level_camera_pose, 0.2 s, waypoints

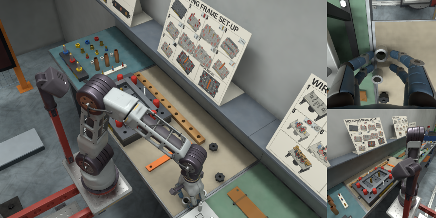R 103 1133 592, 2 100 -3, -58 3 81, 34, tips 19 -23 147, 18 27 147, -18 27 147, -18 -27 147. Base. Camera 1161, 0 73 68, 100 0 0
R526783398502600497442503581034t500500500i500500500m500500500r500500500 B500500500

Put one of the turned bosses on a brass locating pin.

R526784398500600500441501581027t500497500i500489500m500489500r500510500
